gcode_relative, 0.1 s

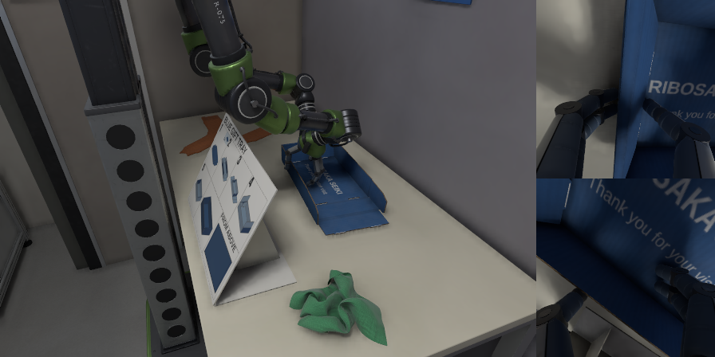R 364 -43 35, -27 19 -94, 57 -76 -32, 75, tips 0 -47 145, 12 46 146, -12 45 147. L 455 99 22, 0 -6 -100, -8 -99 6, 31, tips 0 31 146, 12 -17 147, -12 -17 148. Base. Camera -3 -937 625, 24 81 -53, 95 -30 -4

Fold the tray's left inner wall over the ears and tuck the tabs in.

T1 G91 G1 X0.0 Y0.0 Z0.0 A0.0 B0.0 C0.0 S78.9
T2 G91 G1 X0.0 Y0.0 Z0.0 A0.0 B0.0 C0.0 S7.4
T2 M100 (thumb) 0.0 -9.9 -3.0
T2 M100 (index) 0.0 7.9 -3.0
T2 M100 (middle) 0.0 7.2 -2.8
